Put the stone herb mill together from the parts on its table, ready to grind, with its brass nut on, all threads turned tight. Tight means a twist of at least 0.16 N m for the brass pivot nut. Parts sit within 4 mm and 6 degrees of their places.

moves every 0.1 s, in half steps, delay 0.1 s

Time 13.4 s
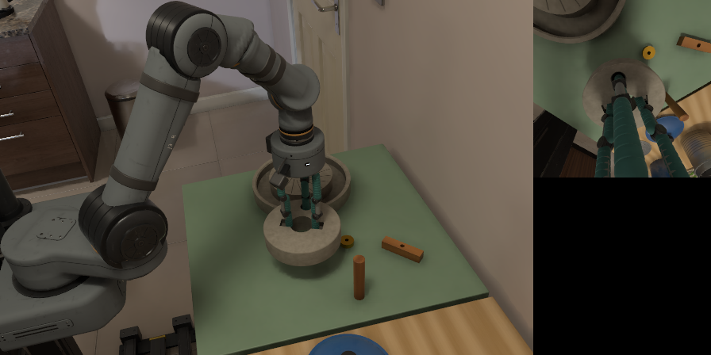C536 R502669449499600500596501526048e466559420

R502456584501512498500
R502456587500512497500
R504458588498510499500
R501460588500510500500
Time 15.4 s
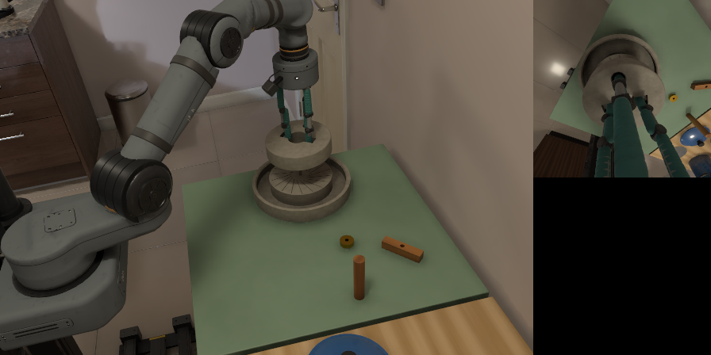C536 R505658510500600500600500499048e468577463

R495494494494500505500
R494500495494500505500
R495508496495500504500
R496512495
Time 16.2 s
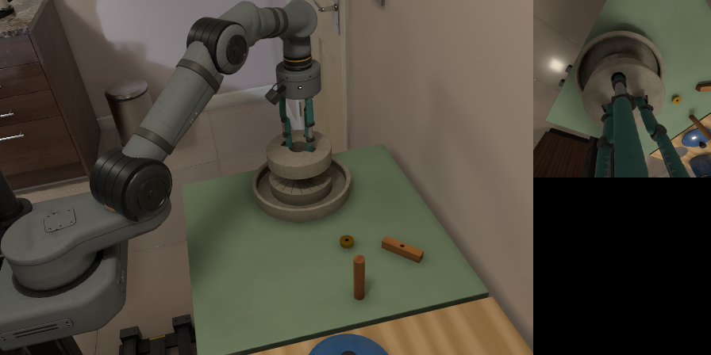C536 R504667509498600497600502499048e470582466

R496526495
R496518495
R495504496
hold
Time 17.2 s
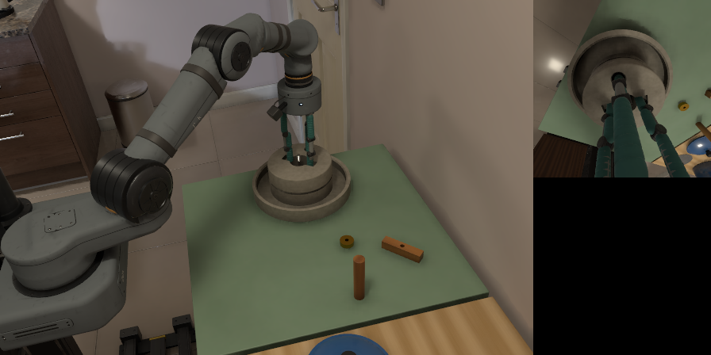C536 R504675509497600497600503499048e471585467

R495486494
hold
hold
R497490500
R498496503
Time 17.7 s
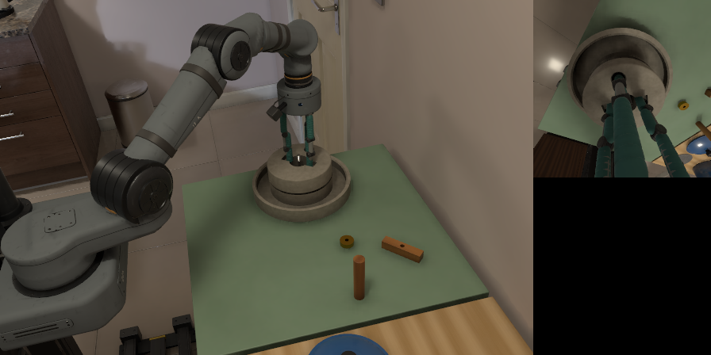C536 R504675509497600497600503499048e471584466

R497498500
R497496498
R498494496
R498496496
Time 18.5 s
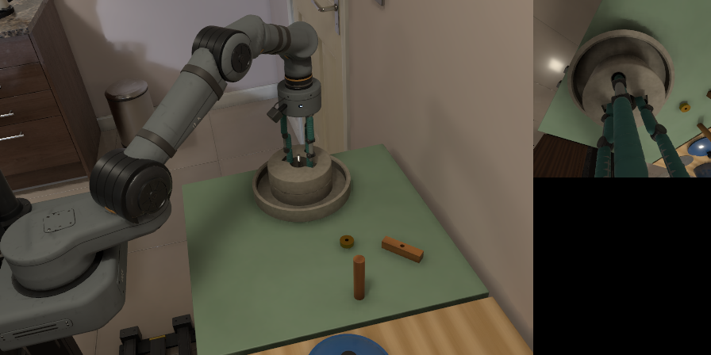C536 R504676510497600497600503499048e471585467

R497498498
R498496499
R498496499
hold
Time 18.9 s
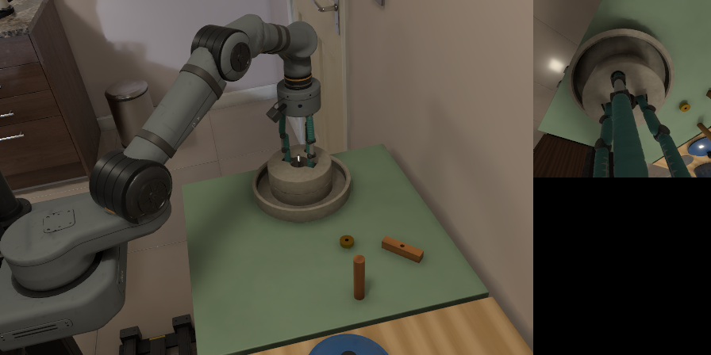C536 R504675509497600497600503499057e471585467

hold
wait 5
R503502502
hold
hold
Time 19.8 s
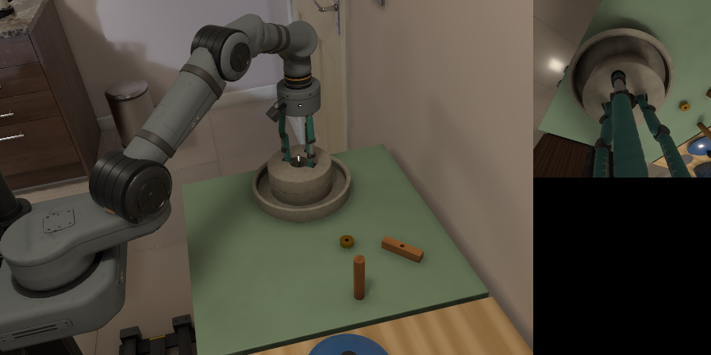C536 R504676509497600497600503499057e471585467

hold
R502478501501502498500
R503456500501504496495
R508446493505510486500
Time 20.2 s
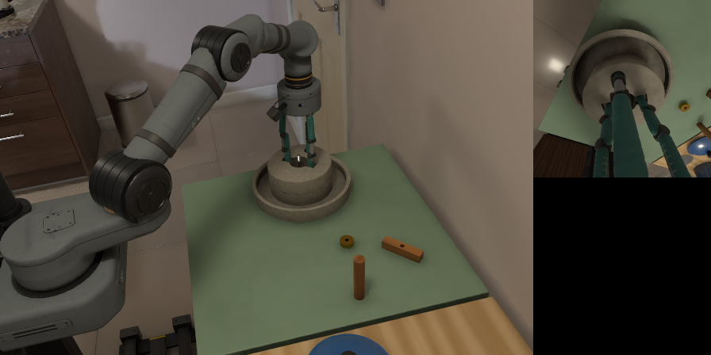C536 R504674510498600498600502499057e471585467

R512448487510516477500e475446454
R522454474512520474500
R532464464512520474500
R534478461512520474500
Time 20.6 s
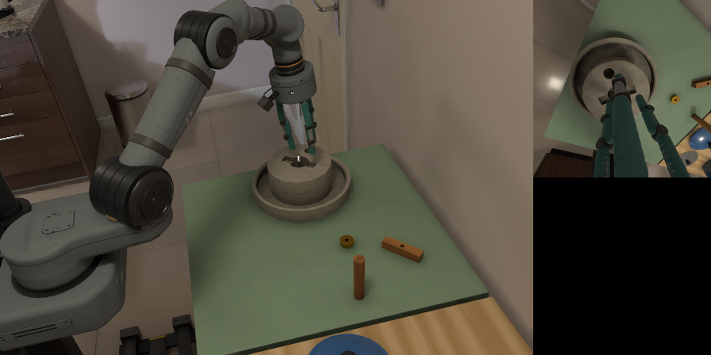C536 R507663507513599503598488488052e466574458

R538484459513520472500
R538490456513520472500
R540494453512520474500
R539498454510520473500
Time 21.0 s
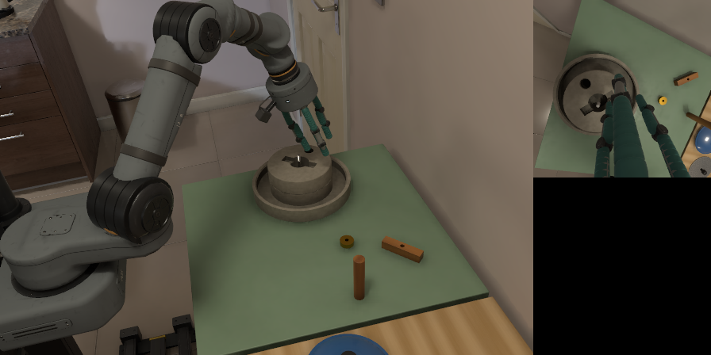C536 R515659497534594509591470471052e461566446

R539500454512520471500
R540504453513520472500
R544508448512522477500
R550514437513526482500
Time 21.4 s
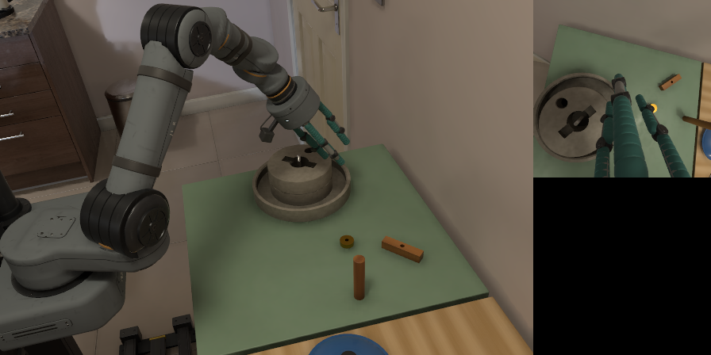C536 R524659487554584511578456456052e459565437

R556518429512530491500
R556524425509532504500
R552526431508530516500
R543526442506524522500
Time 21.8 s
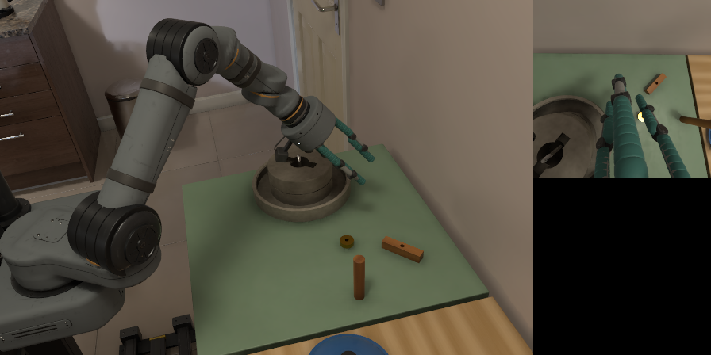C536 R535663472560580505564456437052e463569431

R536526449505522526500
R530526453506520529500
R531526456506520529500
R530528457506520529500
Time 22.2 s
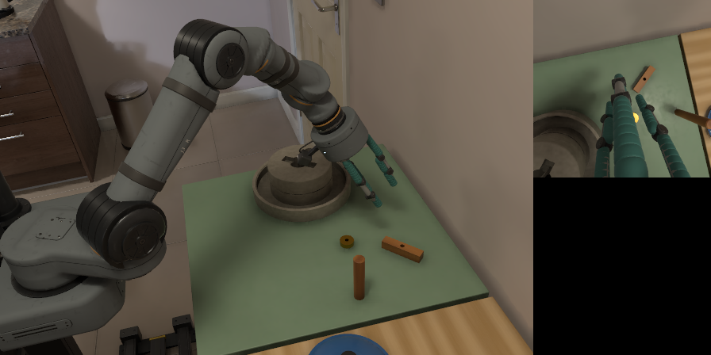C536 R543669461545590499559470425052e474570429

R528530459506520529500
R527532460506520529500
R525534464506520529500
R522540467504520528500
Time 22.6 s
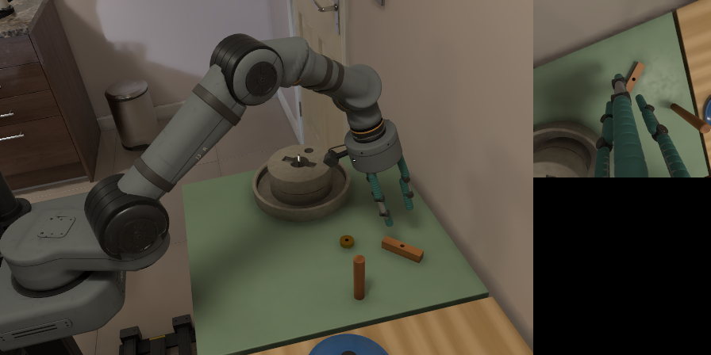C536 R549676451523597498551486415052e486577427

R520544473504520525500
R512544484504516521500
R504540491502512514500
R502524497501506506500
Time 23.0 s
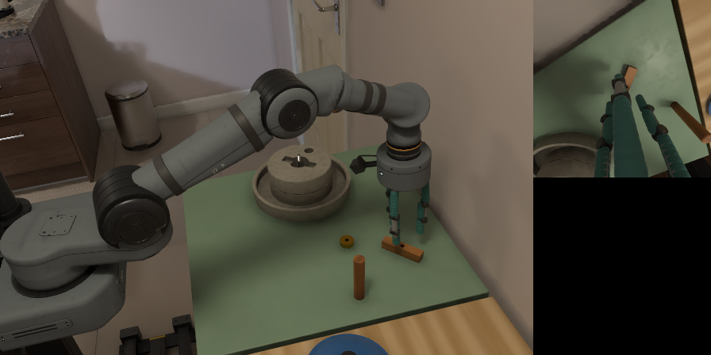C536 R553685446503600500540499408052e498593426

R501508498
hold
hold
R503506500
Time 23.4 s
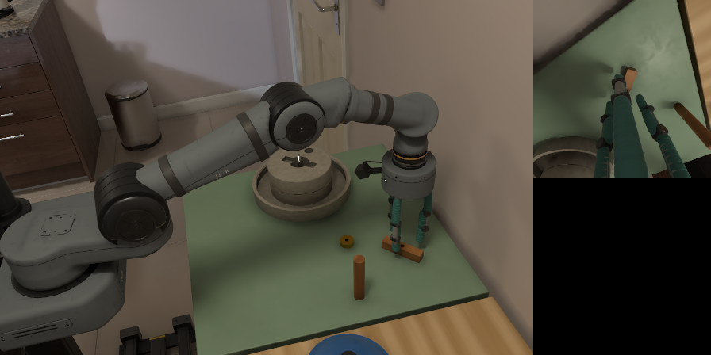C536 R553688445500600500538500407052e500597426

R504512498
R504516498
R503514500500500500490
R500514500
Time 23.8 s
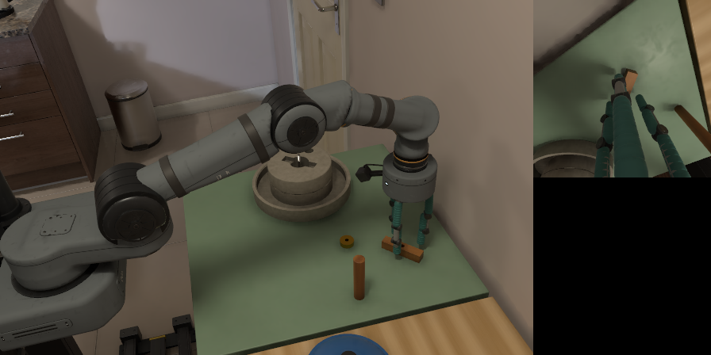C536 R554690445500600500537500407052e500599426

R500514500
hold
hold
R500500500
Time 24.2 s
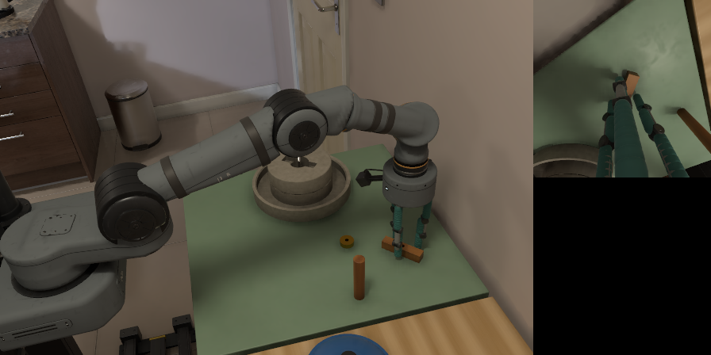C536 R554693445500600500538500407042e501601427

hold
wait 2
R500500500500500500460
R500500500500500500460
R500500500500500500460
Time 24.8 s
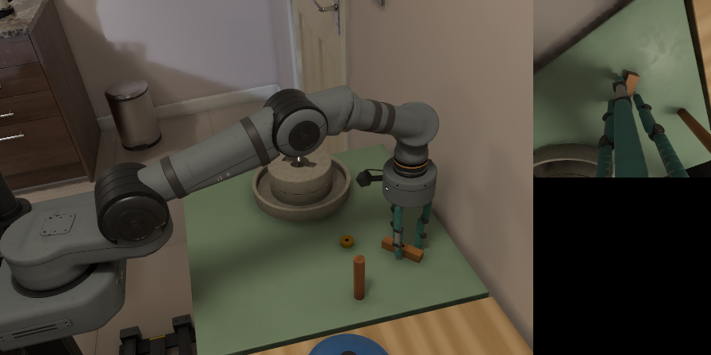C536 R554693445500600500537500407040e501601426

R500500500500500500463
hold
hold
hold
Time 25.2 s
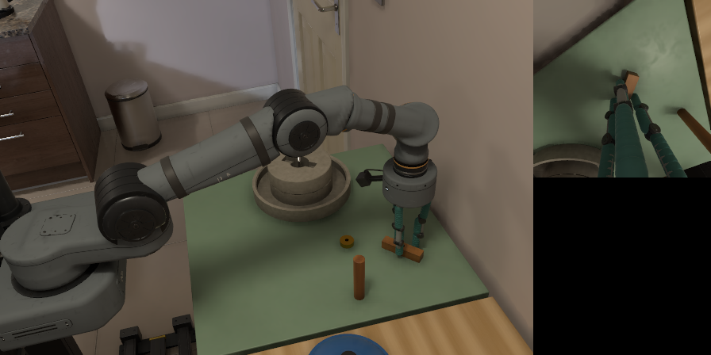C536 R554693445500600500537500407030e501601426

hold
hold
hold
R500484500
R498466503
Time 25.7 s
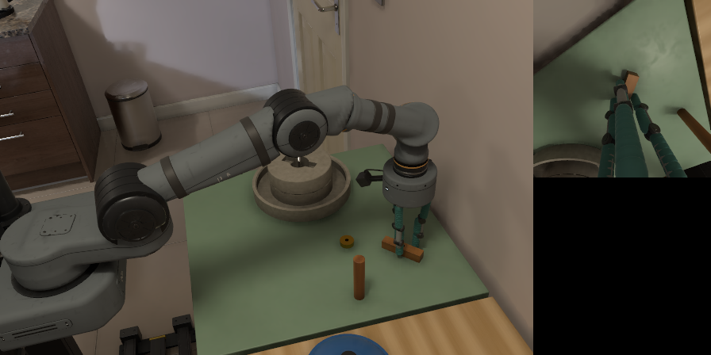C536 R554692445500600500537500407030e500600426

R484448518500498500500
R468442536
R453442552499496502500
R445446564499496502500
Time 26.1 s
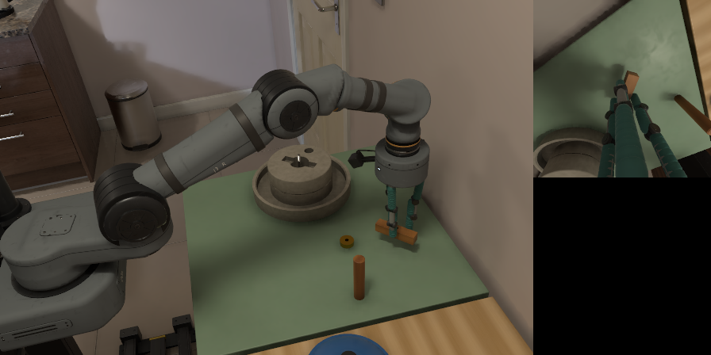C536 R550681450501600500539500408030e497593428

R440452570499496502500
R439456572499496502500
R438458573499496502500
R439462572500496503500
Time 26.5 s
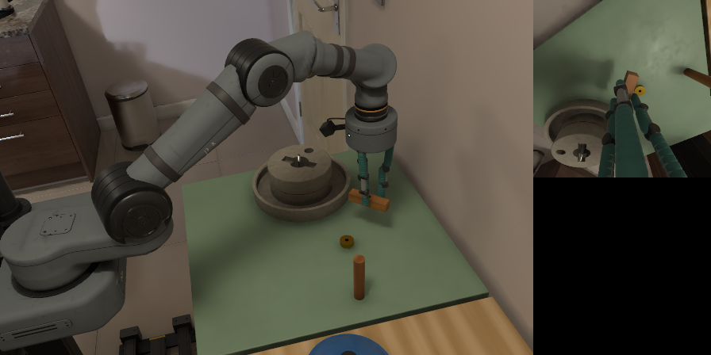C536 R537671465501600500541499409030e489582436

R436464575500494503500e462482534
R438466573500494500500
R436468575500496500500
R435472576500496500500
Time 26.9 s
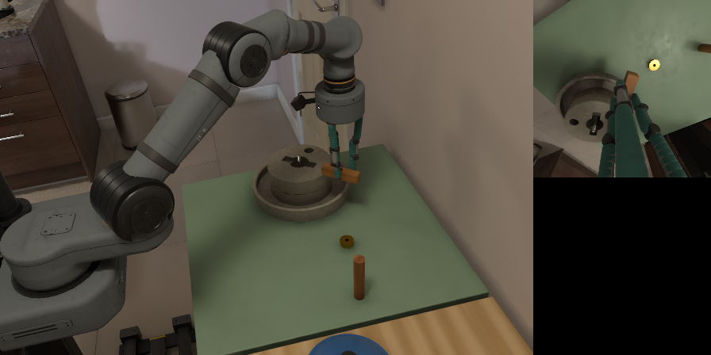C536 R522662483500600500545500411030e478576446

R434476578500496500500
R435482576499496502500
R440492573500496500500
R445502566502496501500
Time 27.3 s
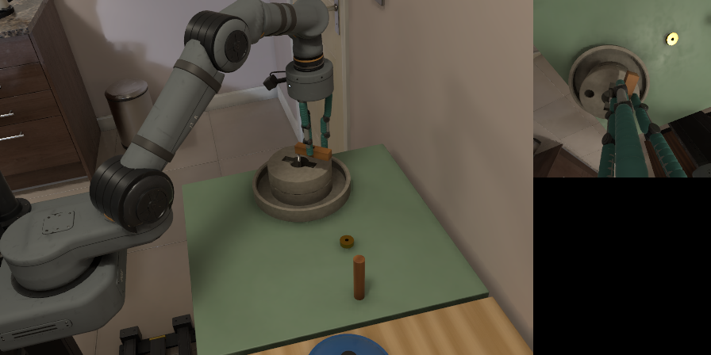C536 R510658498500600500548500412030e472574454

R462516544
R478526526502498501500
R492520511
hold
